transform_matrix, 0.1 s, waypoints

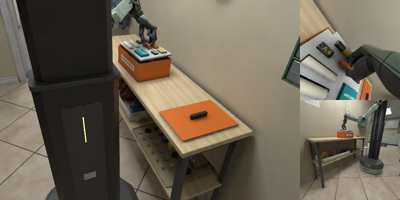R 454 -512 972, -40 14 -90, 0 -99 -15, 9, tips 19 42 148, 31 70 149, 8 70 149, -13 52 67. Base. Camera -793 79 1471, 74 -38 -55, -42 -91 6
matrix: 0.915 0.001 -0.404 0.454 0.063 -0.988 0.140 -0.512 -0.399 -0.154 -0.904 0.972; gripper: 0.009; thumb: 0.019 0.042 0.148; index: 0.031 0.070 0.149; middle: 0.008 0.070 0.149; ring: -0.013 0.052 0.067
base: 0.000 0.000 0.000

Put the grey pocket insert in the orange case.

matrix: 0.914 0.007 -0.407 0.454 0.072 -0.987 0.143 -0.512 -0.400 -0.160 -0.902 0.962; gripper: 0.000; thumb: 0.018 0.067 0.138; index: 0.029 0.059 0.145; middle: 0.007 0.060 0.144; ring: -0.013 0.051 0.068
base: -0.001 0.000 0.001
